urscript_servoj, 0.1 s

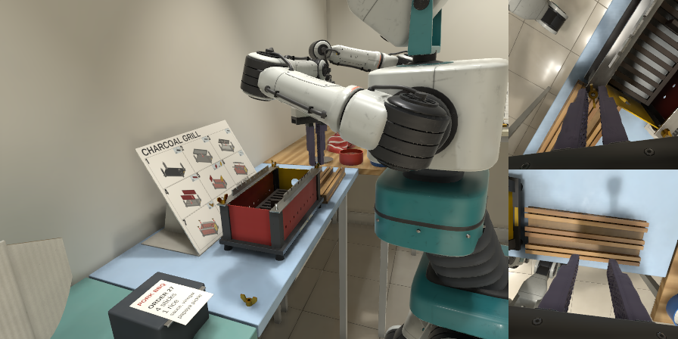R joints 113 61 -92 101 -76 105 -147, 435 -327 1058, 0 0 -100, 14 -99 0, 41. L joints 107 -11 -92 78 108 -88 -134, 368 -135 999, 0 0 -100, 67 74 0, 15. Torso joints 348. Base. Camera -52 764 1279, 56 -78 -29, -82 -56 -8
servoj([1.9635, 1.0697, -1.6142, 1.7621, -1.3247, 1.8250, -2.5619]) # right
rq_move(174) # right
servoj([1.8747, -0.1848, -1.6134, 1.3586, 1.8857, -1.5371, -2.3413]) # left
rq_move(224) # left
set_torso([0.348])
set_base([0.000, 0.000, 0.0000])

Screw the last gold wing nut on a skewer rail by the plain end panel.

servoj([1.9642, 1.0704, -1.6139, 1.7636, -1.3244, 1.8253, -2.5611]) # right
servoj([1.8944, -0.1850, -1.5905, 1.3457, 1.9000, -1.5628, -2.3468]) # left
set_base([0.000, 0.000, 0.0003])
